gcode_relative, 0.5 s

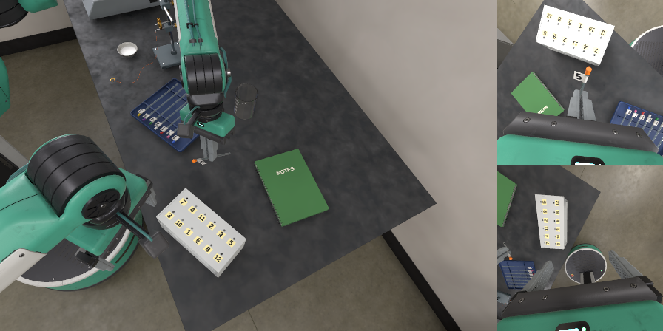R 587 -27 296, 0 0 -100, 0 -100 0, 110. L 604 221 180, 17 -22 -96, -98 7 -19, 4. Camera 779 -84 807, -12 45 -88, 90 42 10

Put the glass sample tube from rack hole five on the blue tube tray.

T1 G91 G1 X0.0 Y0.1 Z0.0
T2 G91 G1 X-79.6 Y75.3 Z-58.9 A25.1 B-8.4 C0.2 S0.0
